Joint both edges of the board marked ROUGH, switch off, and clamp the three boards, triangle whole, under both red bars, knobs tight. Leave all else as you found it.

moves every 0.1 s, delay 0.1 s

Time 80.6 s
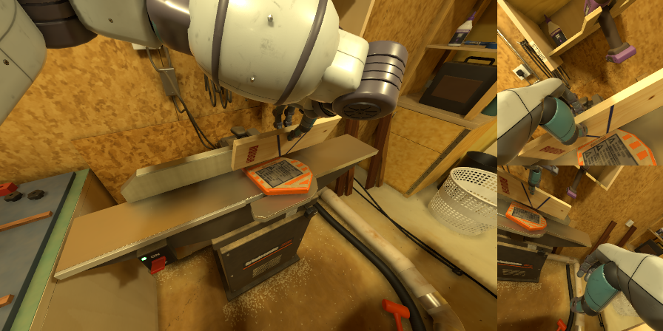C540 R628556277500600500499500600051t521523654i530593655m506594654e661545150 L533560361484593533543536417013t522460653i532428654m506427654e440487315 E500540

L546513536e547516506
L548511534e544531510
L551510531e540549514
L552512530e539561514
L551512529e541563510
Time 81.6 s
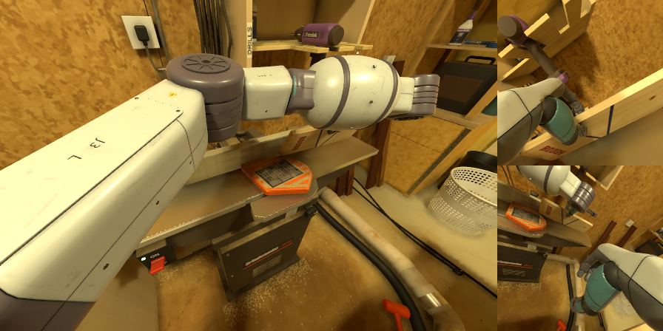C540 R628556277500600500499500600051t521523654i530593655m506594654e661545150 L578571390481592535541540418013t522460652i532428654m506427654e485524321 E500540

L508501505t506467487m501512494
hold
hold
hold
hold
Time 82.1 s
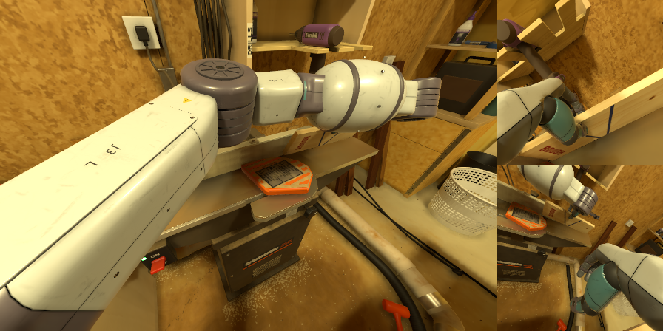C540 R628556277500600500499500600051t521523654i530593655m506594654e661545150 L581572392482591536541540418013t522460653i533428654m507427654e490525319 E500540

hold
hold
hold
hold
hold
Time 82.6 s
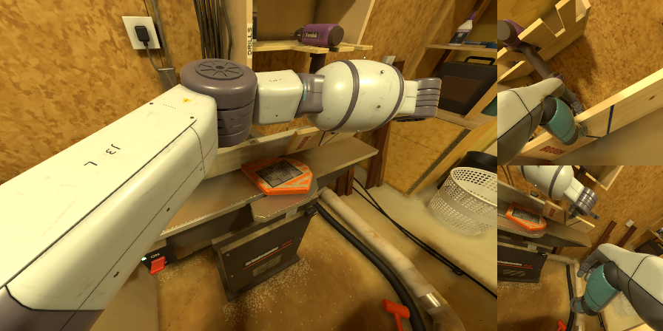C540 R628556277500600500499500600051t521523654i530593655m506594654e661545150 L581572392482591536541541418013t522460653i533428654m507427654e490525319 E500540

hold
hold
hold
Lt507467487i496523490
hold
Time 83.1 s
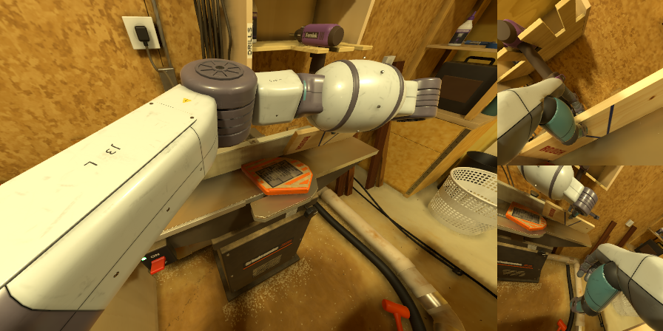C540 R628556277500600500499500600051t521523654i530593655m506594654e661545150 L581572392482591536541541418013t522460653i532428654m507427654e490525319 E500540

hold
Li502522491m500510496
hold
hold
Lt502467487i500523490m500507497
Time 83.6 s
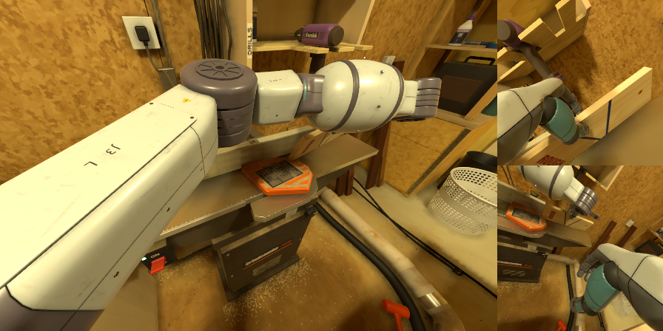C540 R628556277500600500499500600051t521523654i530593655m506594654e661545150 L581572392482591536541541418012t526461653i529427655m507429654e490525319 E500540

hold
hold
hold
Lt501467487m500508496
hold
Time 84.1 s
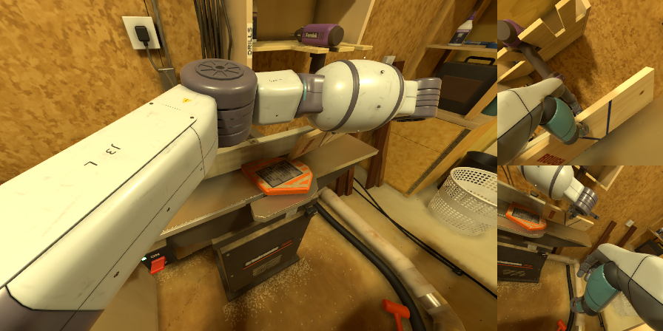C540 R628556277500600500499500600051t521523654i530593655m506594654e661545150 L581572392482591536541541418012t525460653i528427655m507429654e490525319 E500540

L500499500
L500501500
L500505502
L501510504e502515501
L499514504e499521502
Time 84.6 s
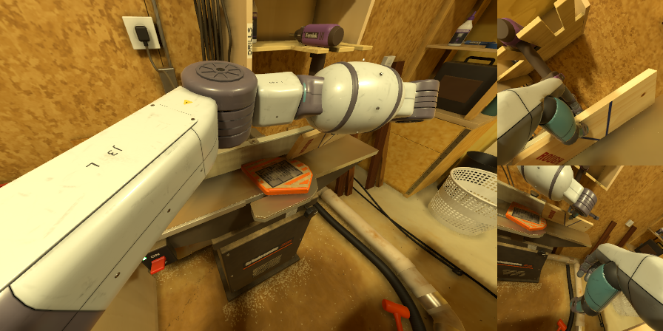C540 R628556277500600500499500600051t521523654i530593655m506594654e661545150 L581573393482591536541541418012t524460653i528427655m507429654e490526320 E500540

L491514500t501468487
L481512497
L471511494
L467510492
L466506490e463501510
